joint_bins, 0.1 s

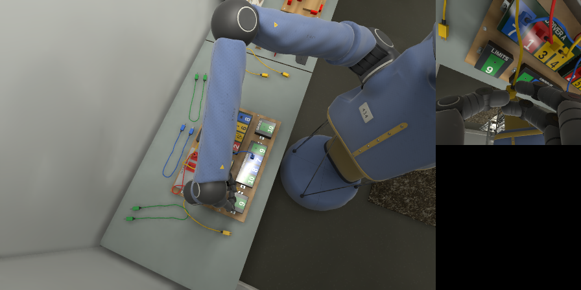R joints 122 11 -128 91 -65 56 -93, 705 -6 997, -44 3 -90, -22 -97 8, 0, tips 0 -10 156, 15 19 164, -15 0 155. Torso joints 606. Base. Camera 768 131 2005, -8 -31 -95, -92 39 -5

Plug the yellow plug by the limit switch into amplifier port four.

133 139 133 145 135 106 131 0 128 128 128 128 128 128 128 128 128 128 128 128 128
